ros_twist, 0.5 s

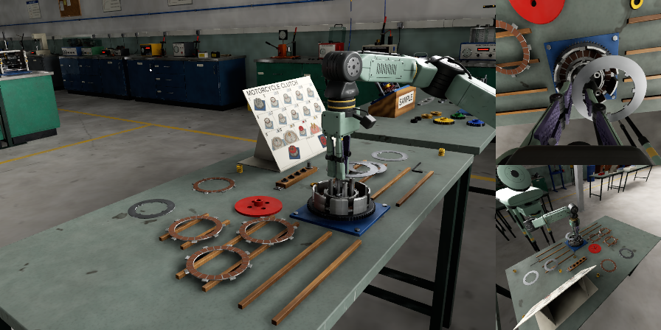R 692 139 127, -2 0 -100, -28 -96 0, 22. Base. Camera 402 1093 468, 47 -82 -31, -87 -49 -4

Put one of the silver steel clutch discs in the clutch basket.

twist: {linear: {x: 0.031, y: 0.050, z: 0.002}, angular: {x: 0.00, y: 0.00, z: -0.05}}
gripper: {position: 0.010}
cmd_vel: {linear: {x: 0.000, y: 0.000}, angular: {z: 0.000}}
